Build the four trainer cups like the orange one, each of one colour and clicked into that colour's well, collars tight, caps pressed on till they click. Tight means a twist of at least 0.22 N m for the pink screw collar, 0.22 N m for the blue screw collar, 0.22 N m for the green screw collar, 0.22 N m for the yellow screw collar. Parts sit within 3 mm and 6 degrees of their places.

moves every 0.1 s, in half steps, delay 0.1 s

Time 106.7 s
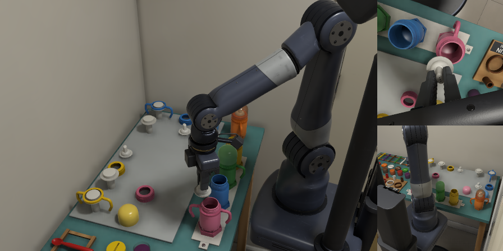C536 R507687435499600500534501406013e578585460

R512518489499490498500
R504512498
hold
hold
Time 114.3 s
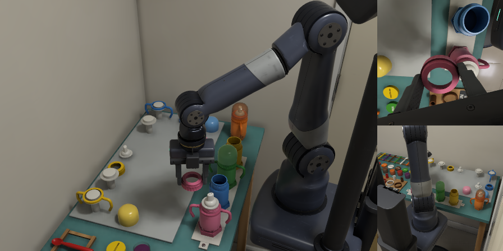C536 R500685439500600501600500508056e570586458

R556498465499476498500
R532514480499484498500
R514520492499490498500
hold
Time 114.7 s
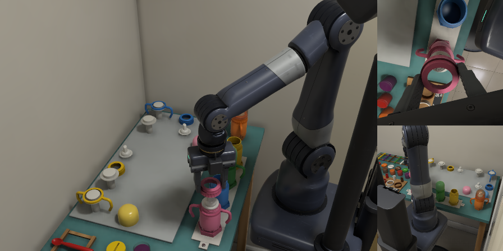C536 R510685432500600500597500523056e579585460

R500504500
hold
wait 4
R499500503
hold
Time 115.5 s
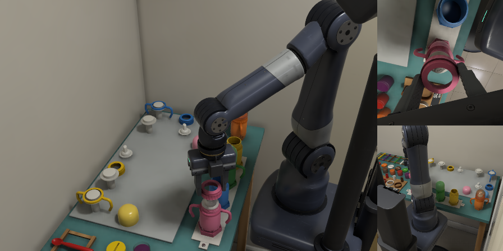C536 R510687432501600500597499524056e578585460

hold
hold
R501522502
R501544502
R501548502
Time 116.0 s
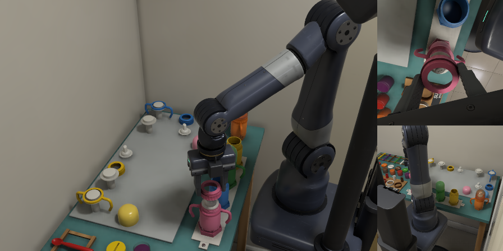C536 R510688432501600500597499524056e577585459

R501542502
R501530502
R501518502
R501510502
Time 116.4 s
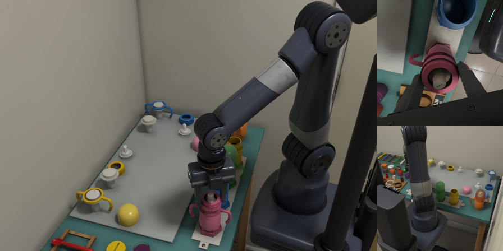C536 R510698432501600500597499524056e571586457

R501506502498506501500
R501502502500542500500
R501502502500582500500
R501502502500602500500
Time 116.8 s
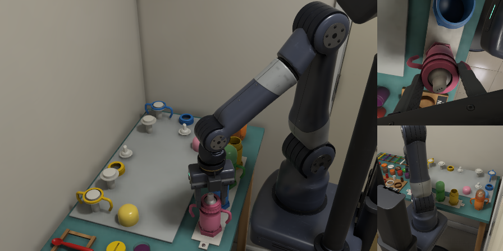C536 R510699432501600500599499511056e571586457

R499502503500604500500
R499502503500604500500
R499502503500606500500
R499502503500606500500
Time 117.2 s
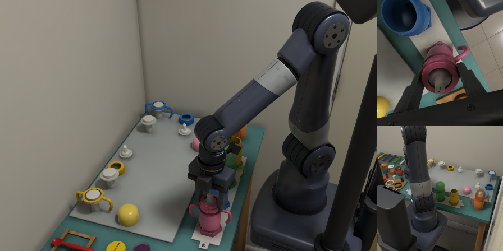C536 R510699432500600500573500432056e571586457

R499502503500602500500
R499502503500604500500
R499502503500606500500
R499502503500604500500
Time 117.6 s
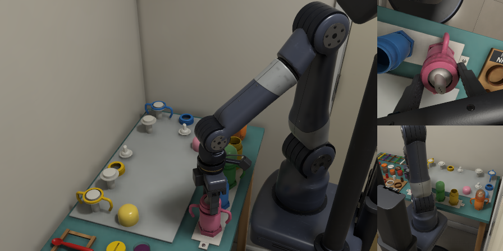C536 R510699432500600500515500401056e571586457

R499502503500604500500
R499502503500604500500
R499502503498604501500
R499502503498606501500
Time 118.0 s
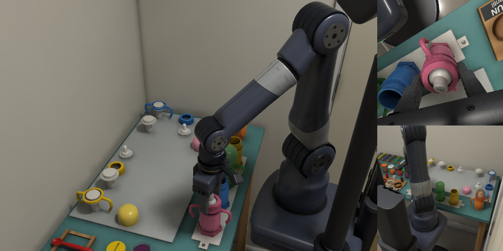C536 R510700432500600500441500419056e570586457

R499502503500606500500
R499502503500604500500
R499502503500604500500
R499502503500606500500
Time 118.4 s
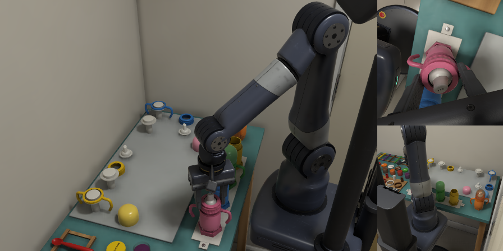C536 R510700432500600500400500493056e570586456

R500502504500606500500
R500502504498602501500
R499502503500596500500
R501502502500562500500
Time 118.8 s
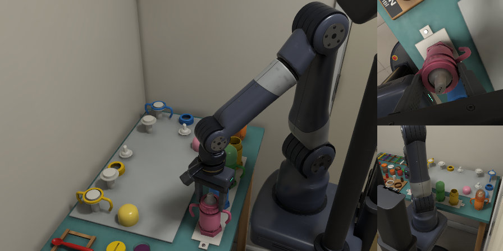C536 R510700433500600500424500565056e570586457

hold
R501502502500504500500
hold
R501500502
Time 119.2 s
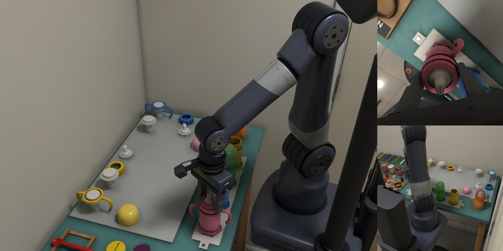C536 R510700432500600500437500577056e570586457

hold
hold
hold
R501500502500500500509
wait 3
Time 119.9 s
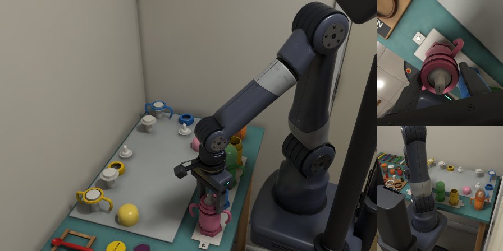C536 R510700433500600500437500577065e570586457

R500498500500496500500
R500500500500464500500
R500500500500422500500
R501500502500400500500
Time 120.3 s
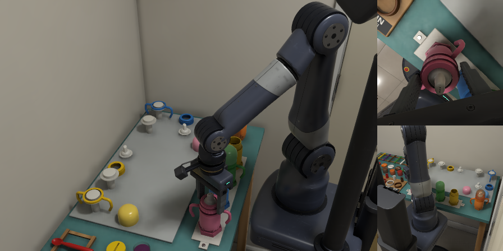C536 R510700432500600500428500570065e570586456

R501500502500394500500
R501500502498394501500
R501500502498394501500
R501498502501394502500
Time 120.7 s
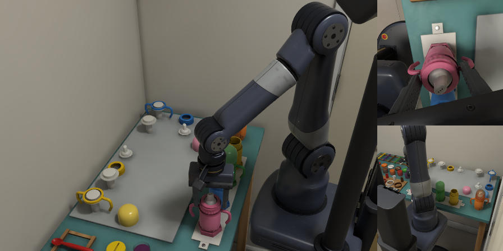C536 R510700432500600500400500500065e570586456

R501498502501392502500
R501500502500394500500
R501500502500392500500
R500500500500392500500
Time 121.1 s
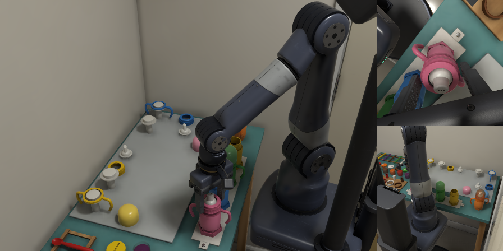C536 R510700432500600500438500421065e570586457

R500500500500392500500
R501500502500394500500
R501498502500392500500
R501498502501392502500
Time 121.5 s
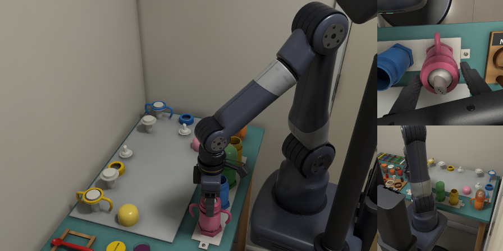C536 R510700432500600500504500400065e570586457

R501500502501394502500
R501500502500394500500
R501500502500394500500
R501498502500392500500
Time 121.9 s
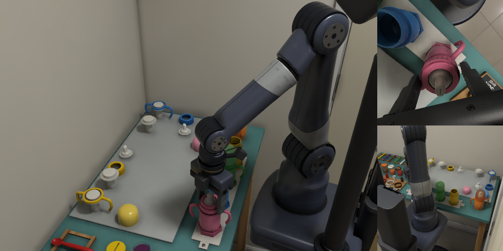C536 R510700432500600500575500433065e570586457

R501498502501392502500
R500500500501392502500
R501500502500394500500
R501500502500392500500
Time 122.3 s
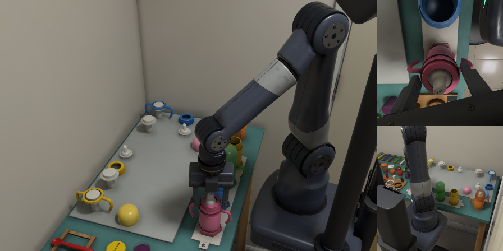C536 R510700432500600500600500508065e570586457

R501498502500392500500
R501498502501392502500
R500500500501396502500
R500500500500430500500
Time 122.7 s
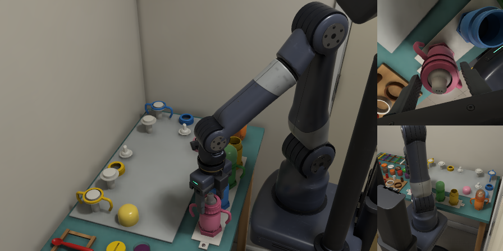C536 R510700432500600500555500584065e570586457

R501500502500472500500
hold
hold
R501498502500500500489
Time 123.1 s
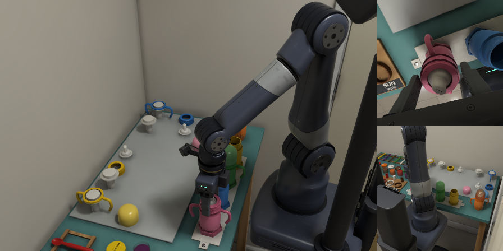C536 R510700432500600500535500594065e570586456

hold
hold
R501500502
R501500502500504500500
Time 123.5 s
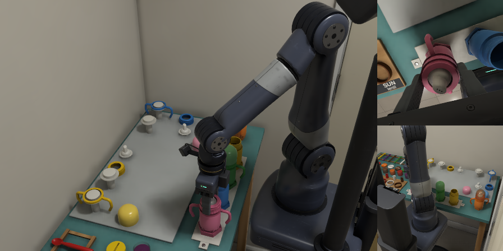C536 R510700432500600500535500594056e570586456

R501500502500538500500
R501500502500578500500
R501502502500602500500
R501502502499608498500
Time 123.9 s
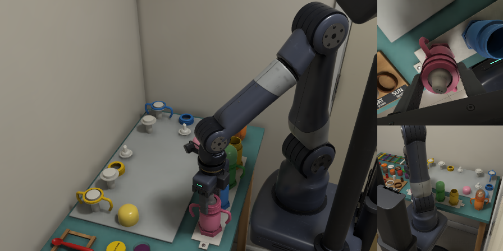C536 R510700432500600500560500580056e570586456

R501502502497608499500
R501502502500608500500
R501502502500608500500
R501502502500608500500
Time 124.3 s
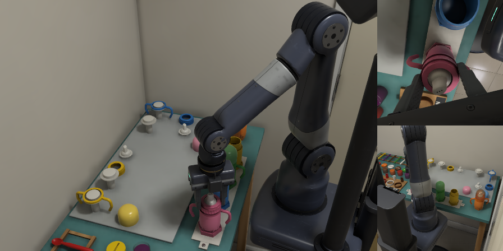C536 R510700432500600500600500502056e570586456

R501502502500608500500
R501502502500608500500
R501502502500608500500
R501502502500608500500
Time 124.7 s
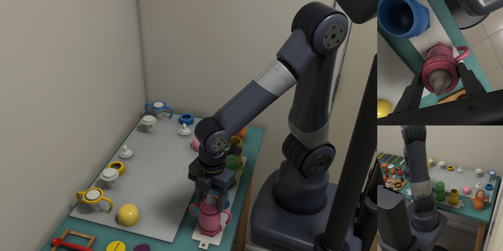C536 R510700432500600500577500437056e570586456

R501502502500608500500
R501502502498608501500
R501502502498606501500
R501502502499608498500
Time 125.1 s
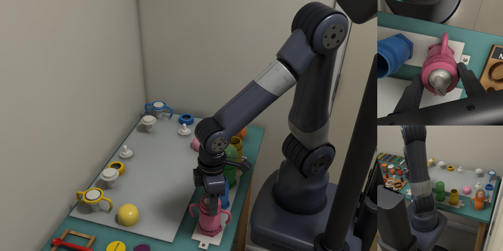C536 R510700432500600500508500400056e570586456

R501502502499608498500
R501502502500606500500
R501502502500606500500
R501502502498608501500
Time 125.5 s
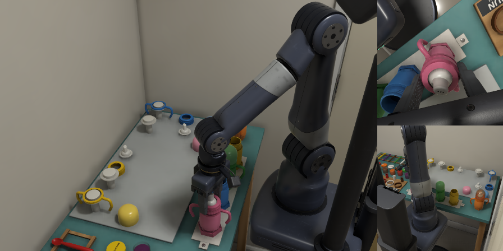C536 R510700432500600500434500425056e570586456

R501502502498608501500
R501502502500608500500
R501502502500606500500
R501502502500608500500
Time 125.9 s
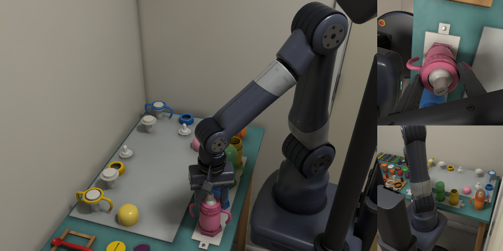C536 R510701432500600500400500496056e570586456

R501502502500608500500
R501502502498604501500
R501502502498570501500
R501500502500528500500
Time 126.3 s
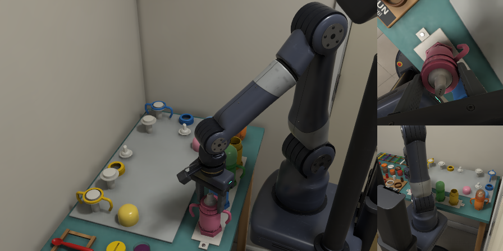C536 R510701432500600500428500569056e570586456

hold
hold
R501500502500500500509
hold
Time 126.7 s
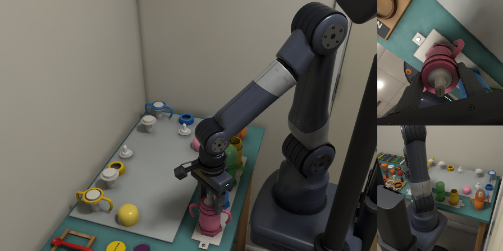C536 R510701432500600500437500578056e570586456

hold
hold
R501500502500496500500
R501500502500466500500
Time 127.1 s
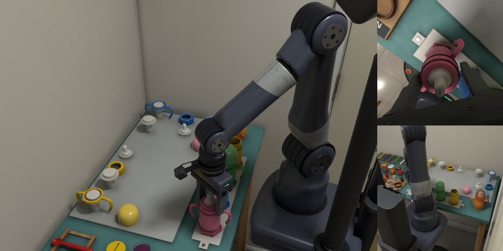C536 R510701432500600500437500577065e570586456

R501498502500426500500
R501498502500406500500
R500498500500402500500
R500500500500400500500
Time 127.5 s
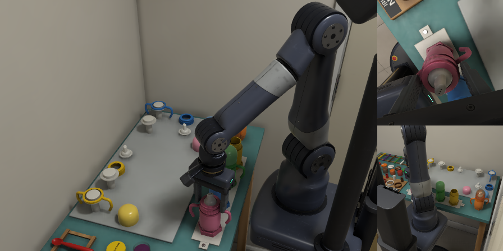C536 R510701432500600500409500542065e570586456

R501500502500400500500
R501500502500400500500
R501500502500400500500
R501500502500402500500
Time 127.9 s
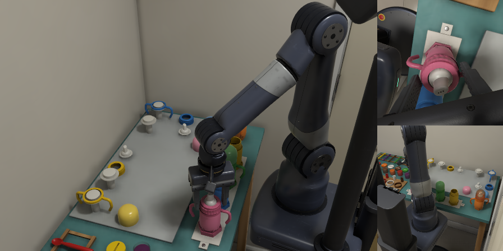C536 R510701432500600500408500460065e570586456

R501498502500400500500
R501498502500398500500
R501500502500400500500
R501500502500400500500
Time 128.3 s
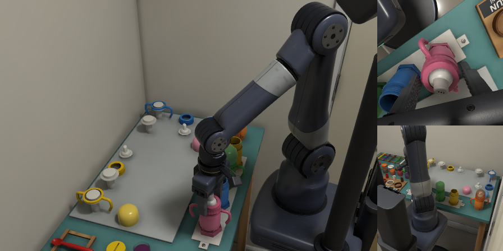C536 R510701432500600500452500412065e570586456

R500500500500402500500
R500498500500400500500
R501498502500402500500
R501500502500400500500
